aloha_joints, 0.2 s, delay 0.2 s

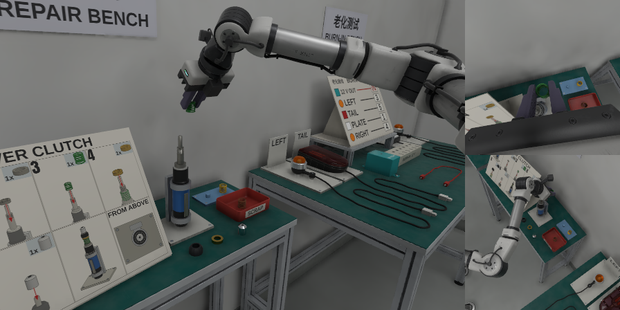R joints 40 98 -78 98 -111 70 47, 888 121 1065, 66 17 -73, 26 -97 1, 23. Torso joints 622. Camera 155 354 1204, 85 -41 -33, -42 -91 4
[0.705, 1.707, -1.365, 1.717, -1.943, 1.226, 0.825, 0.21, 0.622]

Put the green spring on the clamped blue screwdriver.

[0.685, 1.685, -1.412, 1.861, -2.022, 1.251, 0.989, 0.00, 0.622]
